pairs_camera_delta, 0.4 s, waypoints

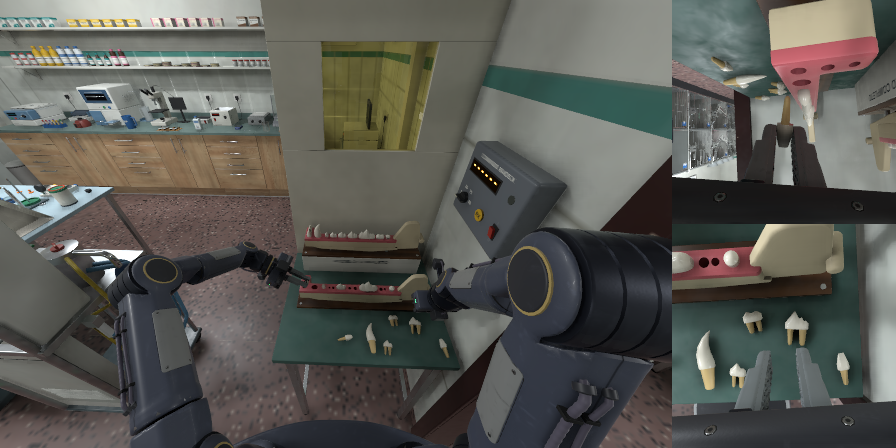R 263 254 671, 0 52 85, 100 0 0, 21. L -108 201 785, 88 45 17, 24 -71 66, 13. Base. Camera 789, 0 -78 -62

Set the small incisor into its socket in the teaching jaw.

R: position x=+0 y=+0 z=+0 | L: position x=-14 y=-29 z=+27 rotation rx=-9.2 ry=-1.5 rz=-14.4 grip=-3 | base forward=+0 left=+0 turn_left=+0.0
